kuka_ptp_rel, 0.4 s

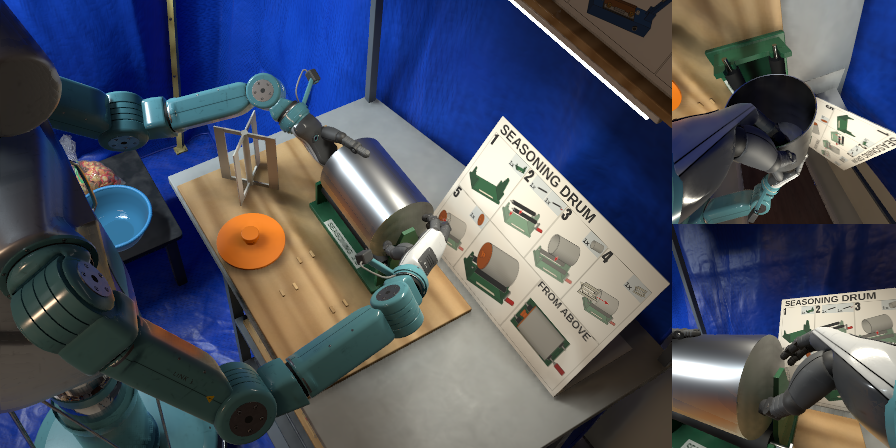R joints 33 25 -12 75 79 -44 -1, 622 -198 155, 19 78 -60, 97 -4 26, 70, tips 15 5 124, 21 89 126, 4 89 125. L joints 43 4 -26 71 69 -56 136, 620 -41 211, 47 -85 25, 2 29 96, 0, tips 14 -40 124, 20 -52 124, 5 -55 125. Torso joints 348. Base. Camera 101 -798 1234, 31 51 -80, 86 -50 1

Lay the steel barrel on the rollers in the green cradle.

R: PTP_REL {A1 -0.03, A2 0.03, A3 0.00, A4 0.11, A5 -0.04, A6 0.01, A7 0.08}
R: GRIP(69.8)
L: PTP_REL {A1 -0.04, A2 0.01, A3 0.02, A4 0.10, A5 -0.04, A6 -0.03, A7 0.05}
L: GRIP(15.2)
L: SET_thumb({thumb_x -6.1, thumb_y 42.4, thumb_z 15.1})
L: SET_index({index_x -2.0, index_y -24.0, index_z 8.5})
L: SET_middle({middle_x 1.0, middle_y -19.9, middle_z 4.9})
